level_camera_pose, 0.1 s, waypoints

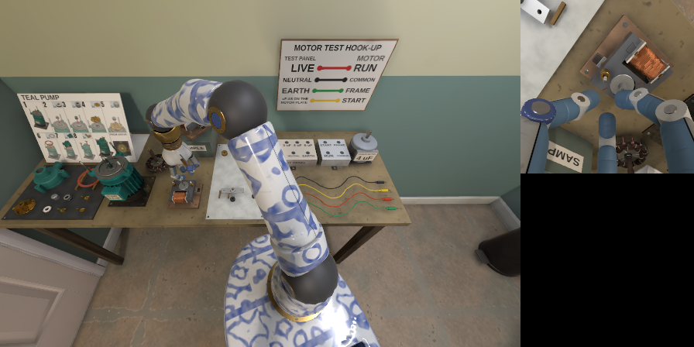R -276 609 460, -3 100 1, -98 -3 -18, 18, tips 0 -17 147, 14 9 147, -14 8 147. Camera 1549, 0 80 60, 100 0 0
R431652365497600501402497482018t500500500i500500500m500500500

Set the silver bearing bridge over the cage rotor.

R454661365486599503421490439026t500497500i504502500m496502500
